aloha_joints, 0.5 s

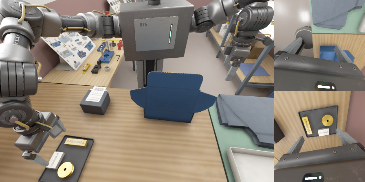R joints 117 34 -135 72 -70 29 -138, 607 -424 136, 0 -1 -100, 99 -13 0, 110. L joints 144 44 -125 141 -65 27 67, 359 290 214, 1 0 -100, 91 -43 1, 110. Torso joints 704. Base. Camera 827 -120 578, -72 0 -69, 5 100 -5
[2.512, 0.763, -2.179, 2.463, -1.129, 0.475, 1.164, 1.00, 2.040, 0.597, -2.352, 1.250, -1.221, 0.511, -2.416, 1.00, 0.704, 0.000, 0.000, 0.000]

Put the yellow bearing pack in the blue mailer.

[2.516, 0.761, -2.177, 2.460, -1.130, 0.481, 1.164, 1.00, 1.986, 0.737, -2.261, 1.519, -1.187, 0.321, -2.239, 0.55, 0.703, 0.000, 0.000, 0.000]
